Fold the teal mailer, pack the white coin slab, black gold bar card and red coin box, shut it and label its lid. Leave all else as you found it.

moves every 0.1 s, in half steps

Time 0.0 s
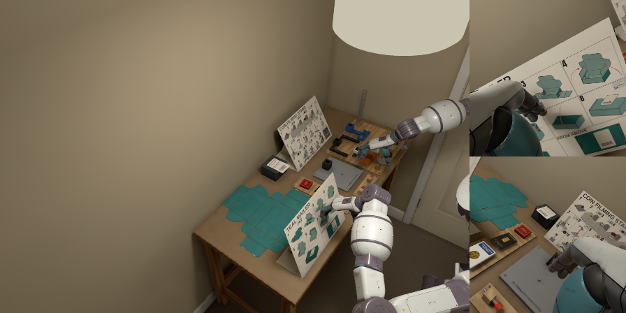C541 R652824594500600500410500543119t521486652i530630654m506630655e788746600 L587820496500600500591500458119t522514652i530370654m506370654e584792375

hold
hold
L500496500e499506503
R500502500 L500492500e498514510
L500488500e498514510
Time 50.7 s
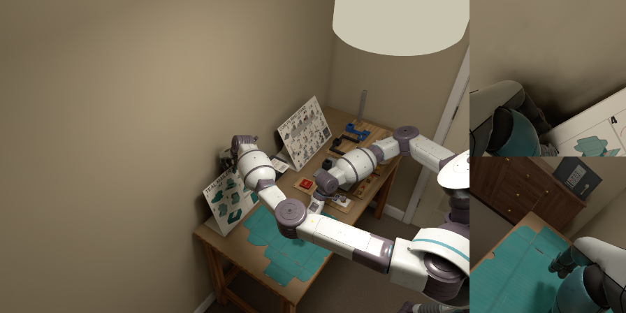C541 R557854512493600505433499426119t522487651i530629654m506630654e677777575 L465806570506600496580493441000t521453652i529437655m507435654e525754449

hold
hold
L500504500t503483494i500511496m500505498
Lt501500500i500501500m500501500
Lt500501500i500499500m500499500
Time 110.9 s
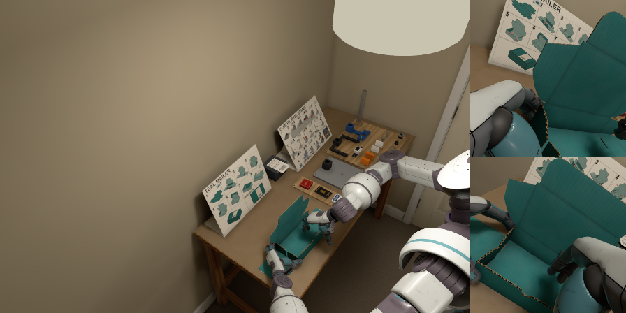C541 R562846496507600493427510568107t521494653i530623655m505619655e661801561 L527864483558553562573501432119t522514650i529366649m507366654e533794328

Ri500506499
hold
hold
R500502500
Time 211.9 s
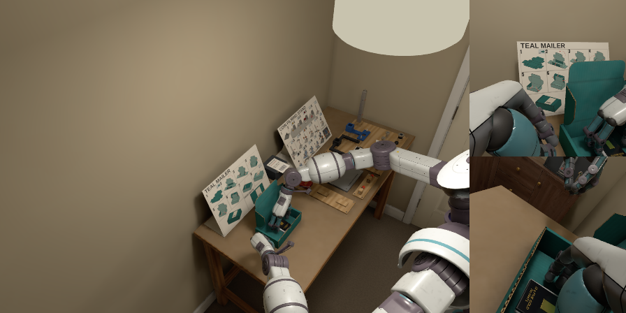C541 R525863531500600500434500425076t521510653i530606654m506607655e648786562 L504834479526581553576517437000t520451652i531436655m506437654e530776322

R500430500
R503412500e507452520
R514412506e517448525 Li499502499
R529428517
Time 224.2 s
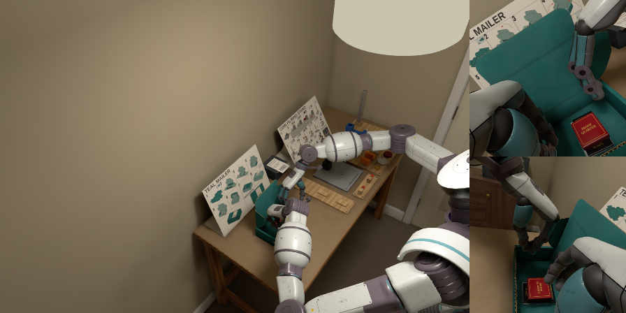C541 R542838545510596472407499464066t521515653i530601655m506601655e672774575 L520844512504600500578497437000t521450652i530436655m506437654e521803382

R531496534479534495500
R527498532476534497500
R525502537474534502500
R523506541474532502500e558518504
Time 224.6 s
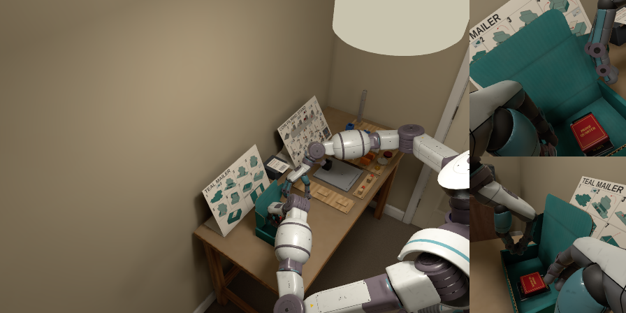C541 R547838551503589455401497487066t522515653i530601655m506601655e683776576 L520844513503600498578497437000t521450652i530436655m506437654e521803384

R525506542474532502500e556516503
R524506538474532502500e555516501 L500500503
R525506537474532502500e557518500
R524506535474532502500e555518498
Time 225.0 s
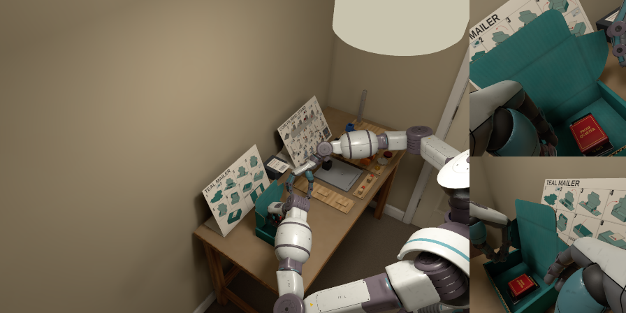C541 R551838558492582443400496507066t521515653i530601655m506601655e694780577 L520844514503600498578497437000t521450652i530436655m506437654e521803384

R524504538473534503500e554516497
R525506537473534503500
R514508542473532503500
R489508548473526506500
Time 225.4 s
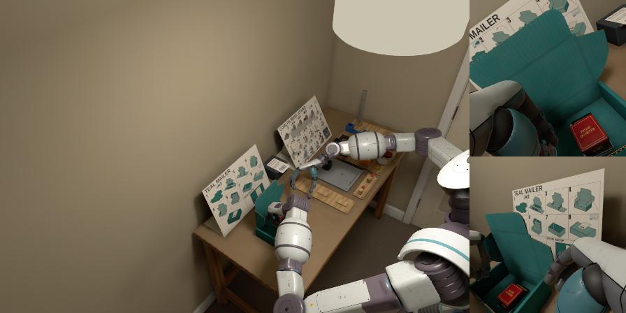C541 R555839566475568431406499533066t521515653i530601655m506601655e704783576 L520844513503600498578497437000t521450652i530436655m506437654e521803384

R458508557470520508500
R428510563470514511500e428560477
R412512564473514511500e409556474
R414510557478520512500e418546475
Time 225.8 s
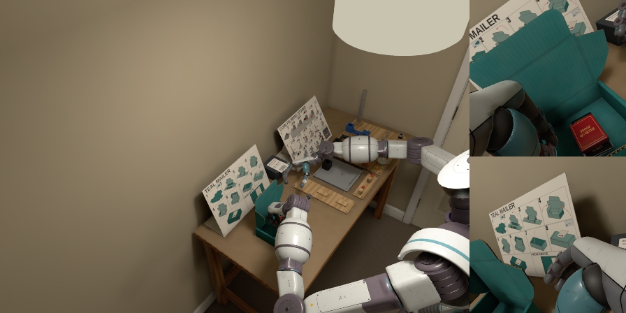C541 R545840576464553423410500543066t521515653i530601655m506601655e692793572 L520844513503600498578497437000t521450652i530436655m506437654e521803384

R436508539484528509500e458532481
R462504518493536507500e507510496
R481500503500542503500
R489502497503544500500
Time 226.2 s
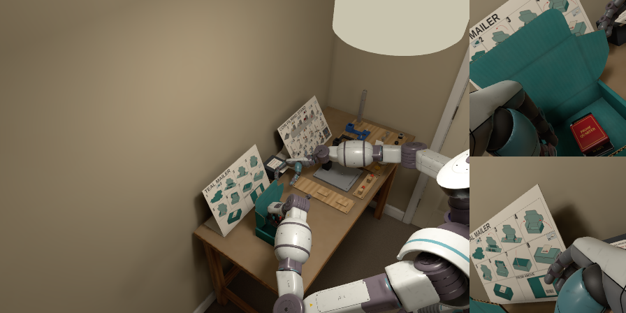C541 R533841583444544430422501562066t521515653i530601655m506601655e690796570 L520845513503600498578497437000t521450652i530436655m506437654e521803384

R490500495501542501500
R489504494500536500500
R489504494500530500500
R489500497500532500500e457376530
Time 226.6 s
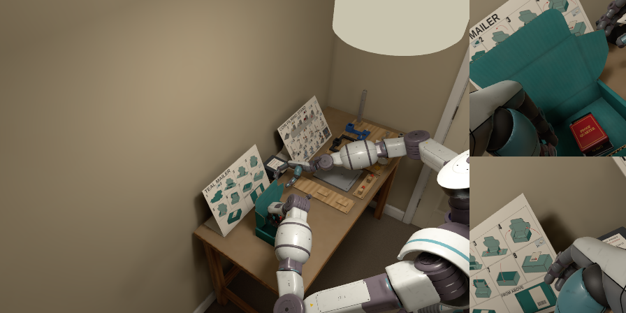C541 R530841583428543446440500580066t522515653i530601655m506601655e691782576 L520845513503600498578497437000t521450652i530436655m506437654e521803384

R492504497501536499500
R490506498500540497500
R489506499502540496500
R490508498502534496500
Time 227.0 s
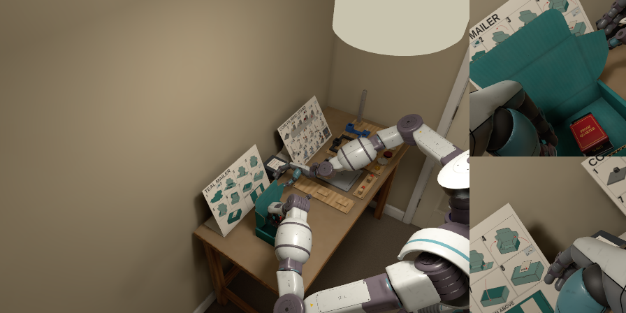C541 R528842584416543467463500593066t521515653i530601655m506601655e680763579 L520845513503600498578497437000t521450652i530436655m506437654e521803384

R492504497503524497500
R493504495500514497500e466478495
R494502497500512497500e462468494
R492500494500512500500e449454492
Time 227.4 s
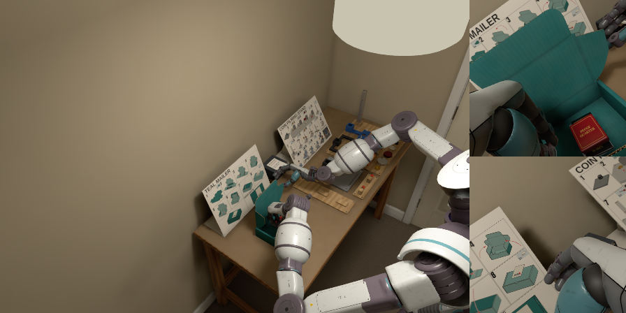C541 R527842585413544478476500597066t522515653i530601655m506601655e673757578 L520844514503600498578497437000t521450652i530436655m506437654e521803384

R490512482499510499500e410424479
R492512488499508499500e373384458
R497496506503506500500e385388453
R501490513503504500500e435434470
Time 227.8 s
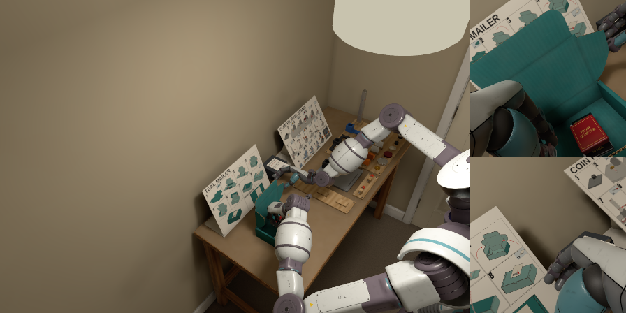C541 R525842584411542483482500598066t521515653i530601655m506601655e654740572 L519844514503600498578497437000t521450652i530436655m506437654e521803384

hold
R501502501
hold
hold
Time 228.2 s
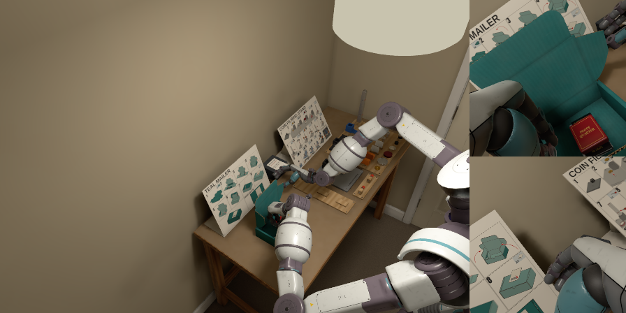C541 R526842585411543484483500598066t521515653i530601655m506601655e652737571 L520844514503600498578497437000t521450652i530436655m506437654e521803384

hold
hold
L500502497
hold
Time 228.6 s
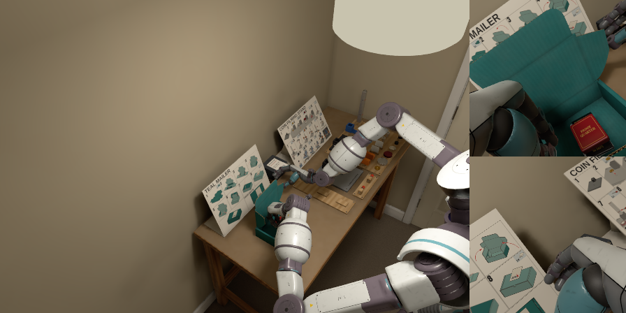C541 R526842585411543484482500598066t521515653i530601655m506601655e651737570 L520845513503600498578497437000t521450652i530436655m506437654e521803384

hold
hold
hold
R496500498500498503500t500503500i500496500m500496500e510512505 L490536507493498493500
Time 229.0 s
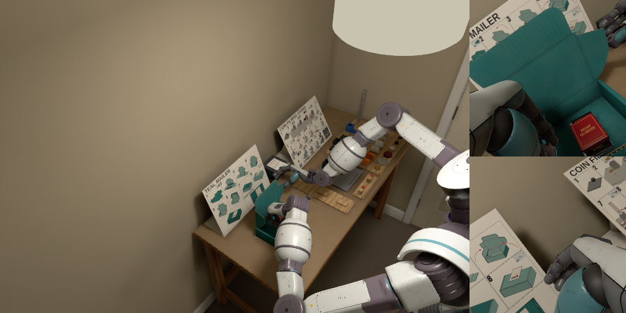C541 R526842585411543484482500598066t521515653i530601655m506601655e651737570 L520845513503600498578497437000t521450652i530436655m506437654e521803384

R494500497498494504500t500507500i500493500m500493500e524526511 L481572512487498485500
R494502500498490507500t500510500i500490500m500490500 L484596512483498478500
R494500505498490510500t500503500i500498500m500499500e535540517 L490586509483500478500
Rt501513498i500492499m500496499e528532513 L494570505483500478500
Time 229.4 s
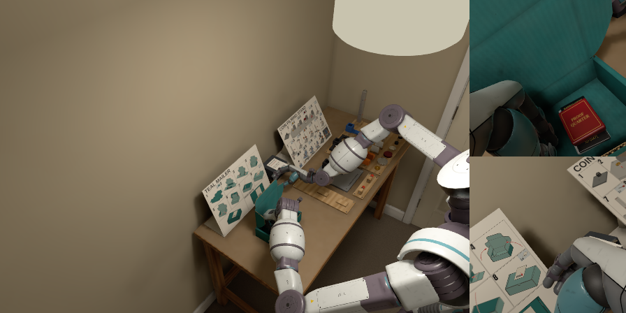C541 R524842584410539479477500597050t522523653i530593655m506593655e656743573 L517860515516598488577480439000t521450652i530436655m506437654e523807390

R500500497t499500500i500498500m500498500 L496554504484500479500
R504492480t500502500i500496500m500495500e515510505 L496530504487500482500
R509500462t500504500i500496500m500498500e524520508 L497524500489500485500
R515502457t501518497i500488498m500494499e533528513 L499518499492500491500
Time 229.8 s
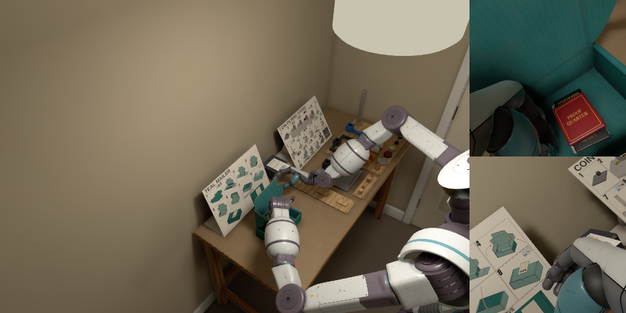C541 R525842581410538478476500597042t521527653i530589654m506590654e660747574 L517867515528594479573465442000t520451653i530437654m506437654e524808396

R515496462t500499500i499500500m500499500e536526513
R515500460499498501500i500504500e538530512 Lt501497499
R513496458t499485502i500507501e539530510 Lt501497499i500498500
R509498454t500486502e532534509 Lt501497499i501498501
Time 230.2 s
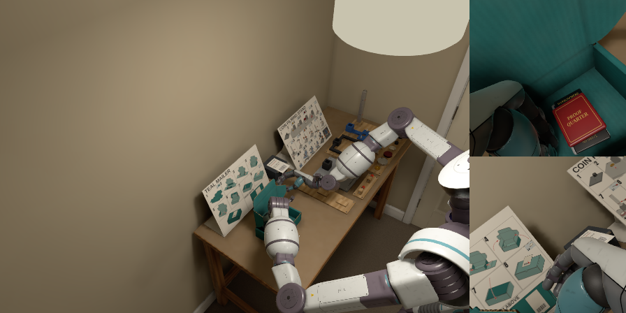C541 R530842572410538478476500597039t521530652i530589654m506589654e668752577 L517868515529593478573463443000t520452653i530439653m506437654e524808397

R505498455500498500500t500488502e527532506
R498498464501486499500e524520505
R493494474501472499500t500494501e524506505 Lt501497499i500497501
R488498478501464499500e521504505 Li500497501
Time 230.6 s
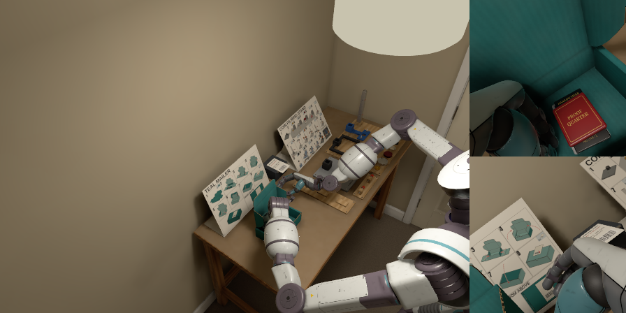C541 R530841565414539467464500593044t521524654i530589654m506589654e672756578 L517867515529593478573464443000t520452653i530439653m506437654e524808397

R486498478500460497500t501495500 Lt501497499
R480498481500460497500t501497500 Lt501498499
R478498482502462496500
R480500483503466497500t502500500
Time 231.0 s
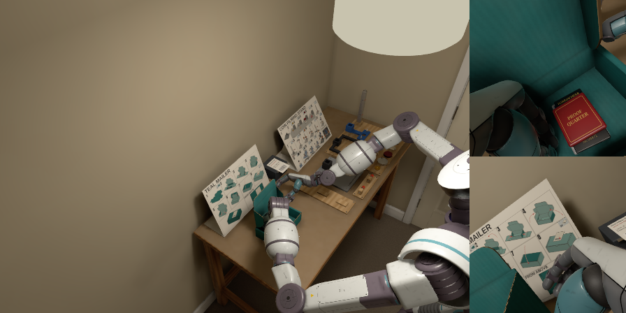C541 R527841560425541448443500582046t521522654i530589654m506589654e676760578 L517867515529593478573464443000t520453652i530439653m506437654e524808397

R478498482501468499500t502501500 Li501496501
R483502491501476499500t502502500
Rt501502500
R498500504500498500500t500502500
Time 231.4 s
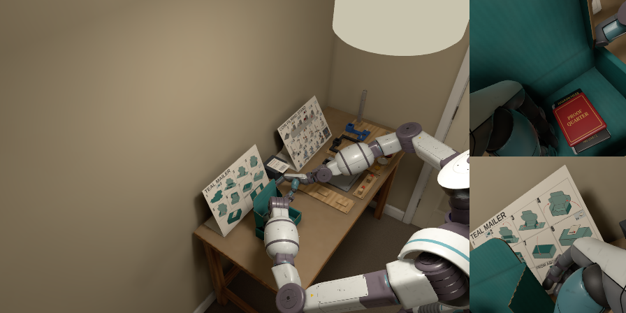C541 R524841557435543437430500572045t522523654i530589654m506589654e681774577 L517868515529593478573463443000t520453652i530439653m506437653e524808397

Rt500503500
Rt500503500
Rm500499500
R488500489500494500500t500505500i500497500m500496500
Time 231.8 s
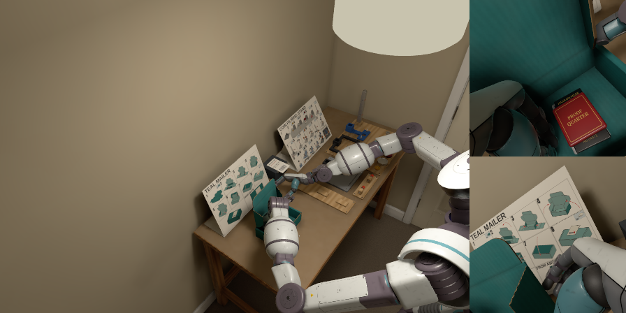C541 R525841557435543437430500572044t522525654i530589654m506589654e682775577 L517868515529593477573463443000t520453652i530439653m506437653e524808397

R481498485500490500500t500506499i500496500m500495500
R487502495500488500500t500506500i500496500m500495500
R495500507501490501500t500505500i500496500m500495500e523612460
R497504506501490499500i500496500m500495500e510580467
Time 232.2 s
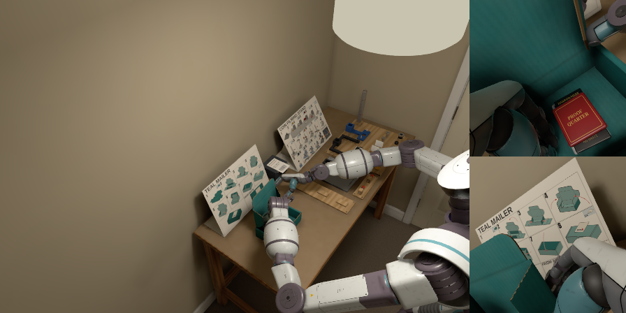C541 R523841556441544432424500565032t521531654i530584654m506582654e686795571 L517868515529593477573463443000t520453652i530439653m506437653e524808397

R492498497500488500500t501505500i500496500m500495500
R486502491t501501500i500496500m500495500
R486502488t501502500i500501500m500499500
R484500488t501507498i500497499m500499499
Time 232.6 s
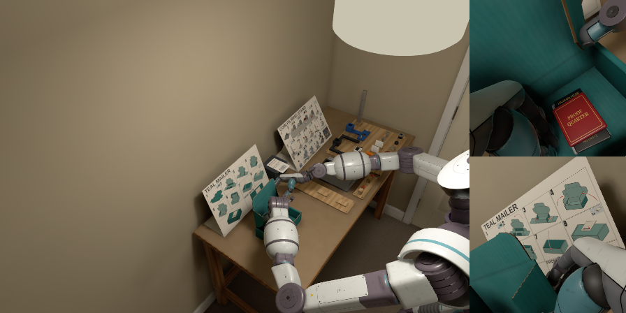C541 R521841554445544429421501562027t520532654i530582654m506579655e684802567 L517868515529593477573463443000t520453652i530439653m506437653e524808397

R486502488
R486502491t502507498i500496499m500498499 Lt500499500
R489502494i500498500
R489502494500500500500t502503500m500499500
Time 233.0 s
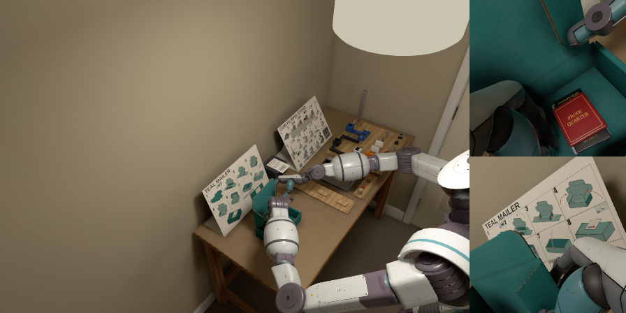C541 R519841552444544429422500562019t521538652i530579654m506577653e682802567 L517868515529593477573463443000t520453652i530439653m506437653e524808397

R490502495t501502500
Lt501498499
R494502497t501502500i500499500m500499500
hold
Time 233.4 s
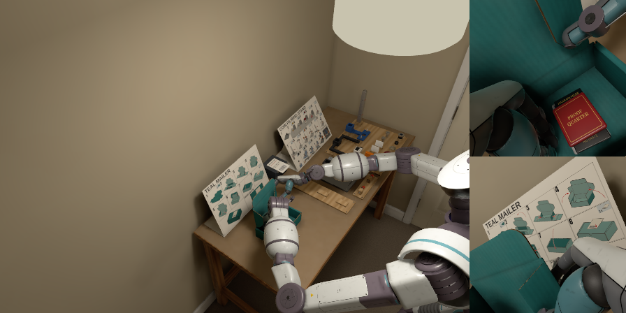C541 R518841552445544429421500562018t521539652i530578654m506577654e681801567 L517868515529593477573463443000t520453652i530439653m506437653e524808397

R494502497
R496502498t501502500i500499500m500499500
R497502497t501503500i500498500
Rm500499500
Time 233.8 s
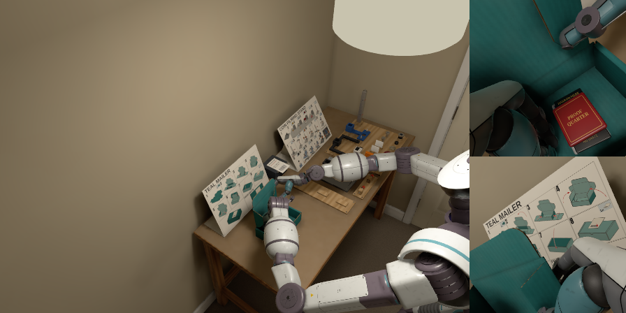C541 R518841551444544429421500562015t521541652i530577654m506576654e681801567 L517868515529593477573463443000t520453652i530439653m506437653e524808397

Rt501504499i500497499m500498500
Rt501505499i500496499m500497500
Rt501506499i500495499
Rt501506499i500495499
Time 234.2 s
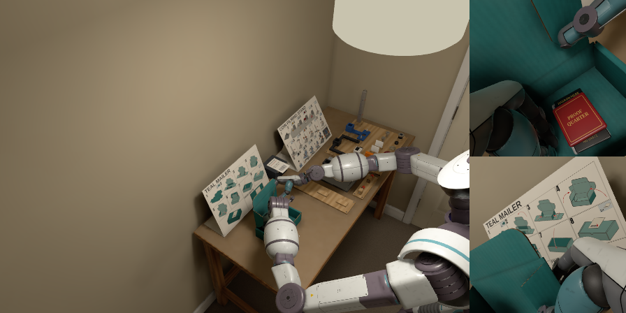C541 R518841551444544429422500562012t521543652i530576654m506574654e681801567 L517868515529593477573463443000t520453652i530439653m506437653e524808397

Rt501507498i500494499m500497499
Rt501508498i500494498m500496499
Ri500493498m500496499
Rt500507498i500493498m500496499
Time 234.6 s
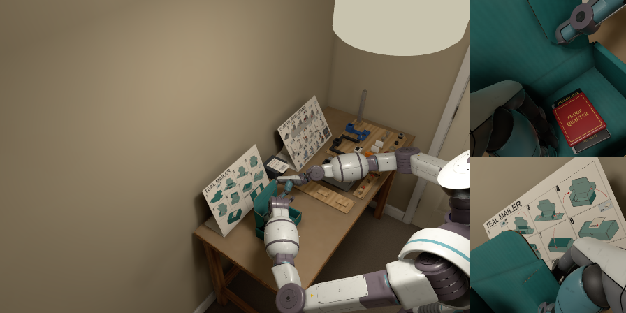C541 R518841551444544429422500562005t522547651i530573653m506572654e681801567 L517868515529593478573463443000t520453652i530439653m506438653e524808397

Rt500507498i500493498m501495498
Rt500508498i500492498
Rt501509497m500495498
Rt501510497i499491497m500494498
Rt501512496i499490497
Rm501493498
Rt501514495i500489496
Rt501515495i500488496m500492497
Rt501516494i500487495
Rt501517494
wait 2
R504502504t500508497i500494498m500496498
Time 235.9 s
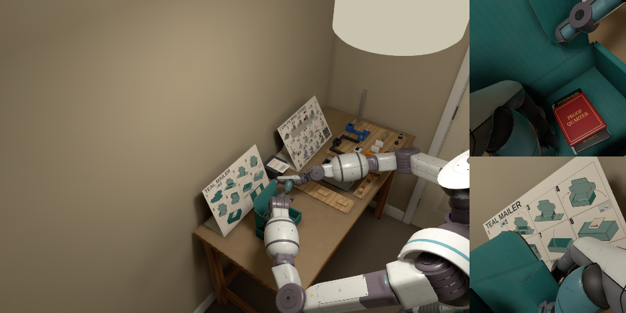C541 R518841551444544430422500562002t522548651i530571654m505570654e681801567 L517868515529593478573464443000t520453652i530439653m506438653e524808397

R508500512t500499500i500501500m501500500
R517500522m500501500
R528500537t500499500i500501500
R536502546500500500500m500501500
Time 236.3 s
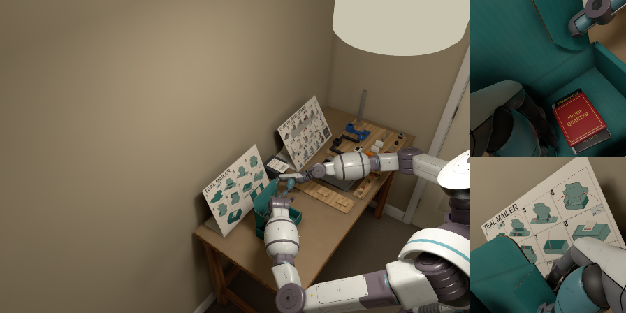C541 R521841554445544429421500562007t522545652i530574654m505572655e684802567 L517868515529593477573464442000t520453652i530439653m506438653e524808397

R537502550t500499499i500501499m500501499
R537502553t500494500i500505500m500507500
R537500558t500492501i499508500m500508500
R532484547510500496500t500493502i500506501 L504504496505500506500
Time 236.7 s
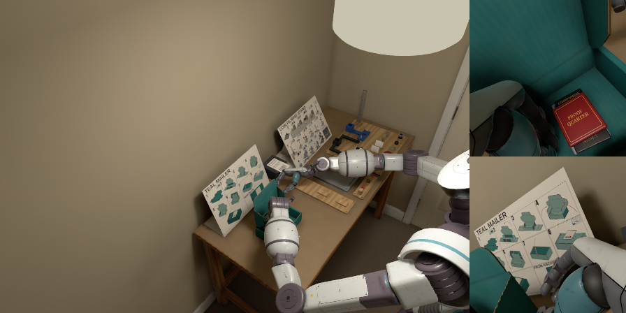C541 R529841566444544430422500562019t522540652i530580654m506579654e690805566 L517868515529593478573464442000t520453652i530439653m506438653e524808397

R523460525522500491500t500495501i500502500 L507490493515500519500
R518436505532500487500i500499500e521378556 L509466492523500528500e494494449
R518432500536502486500e516368553 L506442492525500531500t501497499i500499500
R513430494538502485500 L509422489524500530500t502485495i499509496m501504498
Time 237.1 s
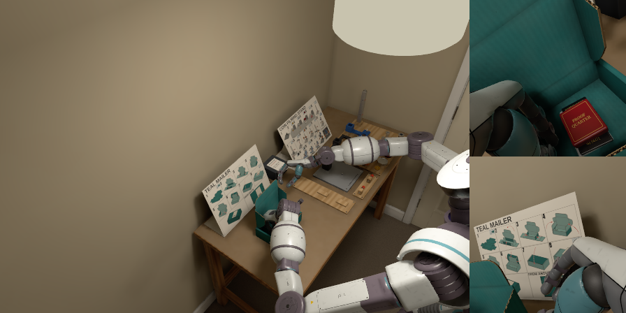C541 R533831569447560440422494562023t522536653i530580654m506580654e695786575 L517861515513599490578484439000t520451651i531435654m506437653e523807388

R504432486536502483500 L518414487520500525500t504473489i499517492m501508496
R493428480535504485500 L530418468515500516500t504471487i498519491m501509495
R484424477536506486500 L538432444511500503500t503480492i498513494m500506497e492476434
R480424469536506486500 L521460419515500489500t502490496i496506498m500503499e497470395
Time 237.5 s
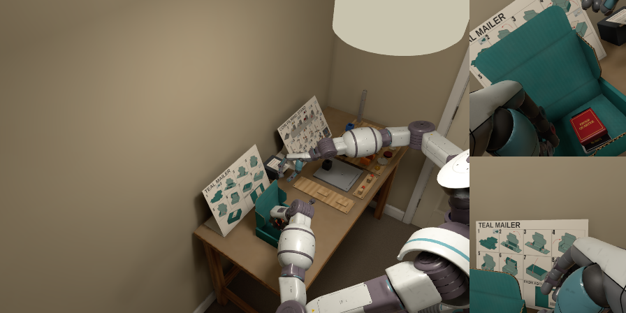C541 R532816566453579461423485562023t522536653i530580654m506580654e693773578 L523844507502600503578500438000t520445650i532438653m506438653e522804378

R478422466536504486500 L483478407524500481500t501497498i499503499m500501500e503462360
R470434455536506483500 L453496410528500474500t500504501i499498501m500498501e512456346
R456448440536506483500 L444504424531500472500t500505501i500498501m499498501e517454358
R441462426536508486500 L443506446532500473500t500504501e520454385
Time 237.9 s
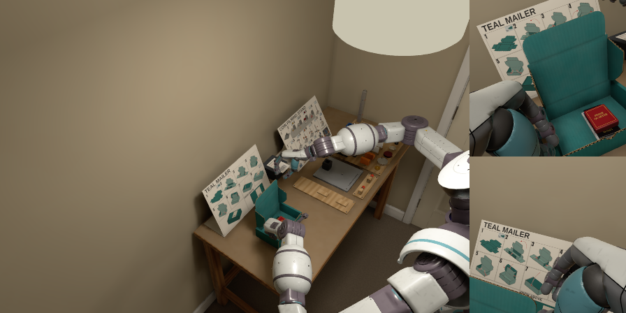C541 R526803557460590484424477561023t522536653i530580654m506580654e682765579 L516842492517596522579500438000t520449651i532435655m505437654e523796351

R433482417533508486500 L445512460532500473500
R429486410533508486500e370476467 L448512472532500473500t501493498i499505498m500502499
R428488406533510486500e362472458 L448514472532500473500t503480493i498514494m501506497
R428488403535510488500e360468446 L448514472534500475500t504471487i498520490m501510494
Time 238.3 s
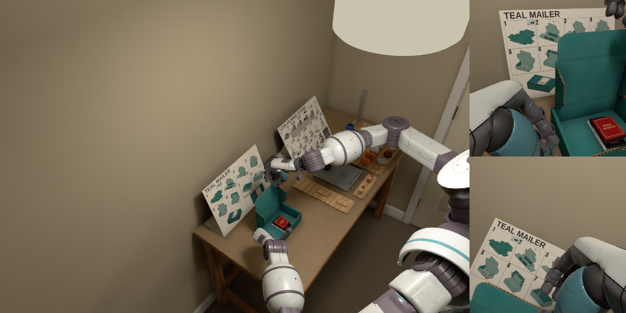C541 R512800541468594507426470560023t522536653i530580654m506580654e658760573 L507844487533585541578499438000t520446650i532437654m505438654e526789336

R428488403535510488500e360468435 L446514473535500473500t504478490i498516493m501508496
R447490429526506490500e396474448 L440526490532498476500t504486494i501511495m501505498
R473500465e448488472 L436548512528498477500t504494497i505507498m501502499
L454546523519498485500t501502500i499500500m500499500
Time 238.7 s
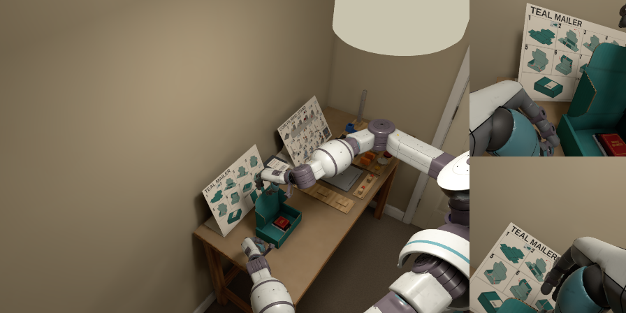C541 R504799529473594522426466558023t522536653i530580654m506580654e638756563 L497849486545570555578499438000t519445650i533438654m505438654e528789334

L476520519t500507502i499496502m500498501
Lt500506501i500497501m500498501
Lt500504501
Lt501493498i500505498m501502499
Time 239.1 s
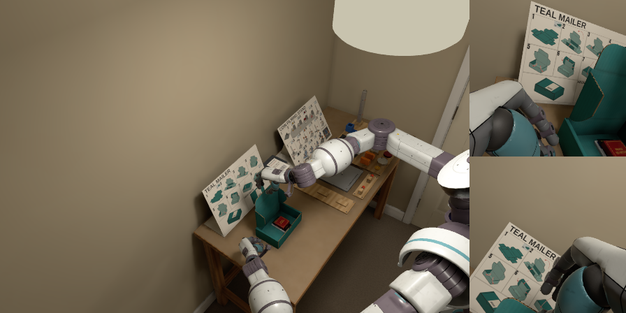C541 R504798530473594521426466558023t522536653i530580654m506580654e638755563 L494851489546567558579500438000t519452651i532434655m505436654e528792336

Lt503480493i499514494m501507497
L499502501t505470487i498521490m501510494
R498504504 L501502504t504478491i498515493m501508496
R500504503 L501500504t503486494i500511495m501504497
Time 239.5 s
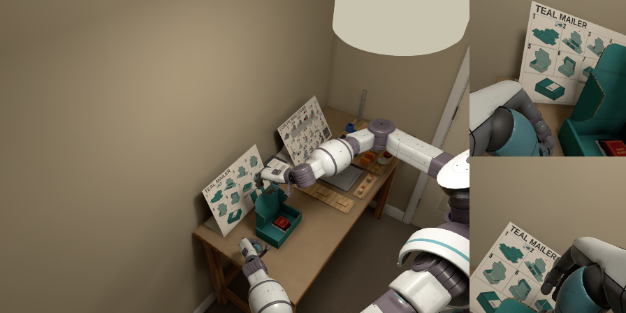C541 R504799530473594521426466558023t522536653i530580654m506580654e638755563 L494852489546567558579500438000t518445649i530437654m505438654e528792336

L503500503t504494498i505507498m501502499
R500502500 Lt501502500i498500500m500499500
Lt500507502i499496502m499498501
hold
